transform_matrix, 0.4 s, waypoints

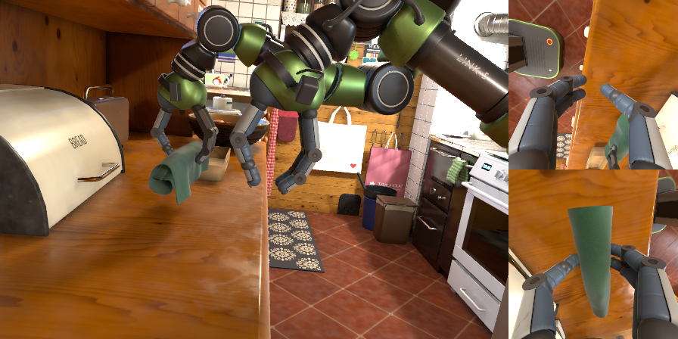R 623 -80 96, -12 2 -99, -99 11 12, 39, tips 0 -27 145, 12 28 146, -12 28 147. L 470 163 131, 9 1 -100, 99 12 9, 20, tips 0 19 146, 12 -18 146, -12 -18 147. Base. Camera 487 638 253, 1 -97 -23, -100 -3 9
right matrix: -0.115 -0.986 -0.118 0.623 -0.993 0.114 0.017 -0.080 -0.003 0.120 -0.993 0.096; gripper: 0.039; thumb: 0.000 -0.027 0.145; index: 0.012 0.028 0.146; middle: -0.012 0.028 0.147
left matrix: -0.121 0.989 0.090 0.470 0.993 0.120 0.011 0.163 0.000 0.091 -0.996 0.131; gripper: 0.020; thumb: 0.000 0.019 0.146; index: 0.012 -0.018 0.146; middle: -0.012 -0.018 0.147
base: 0.000 0.000 0.000

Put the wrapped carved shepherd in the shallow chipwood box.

right matrix: 0.001 -0.971 0.239 0.630 -1.000 0.000 0.002 -0.097 -0.002 -0.239 -0.971 0.127; gripper: 0.024; thumb: 0.000 -0.004 0.137; index: 0.012 0.010 0.141; middle: -0.012 0.008 0.141
left matrix: -0.121 0.988 0.091 0.470 0.993 0.121 0.012 0.162 0.000 0.092 -0.996 0.132; gripper: 0.021; index: 0.012 -0.018 0.147; middle: -0.012 -0.019 0.147
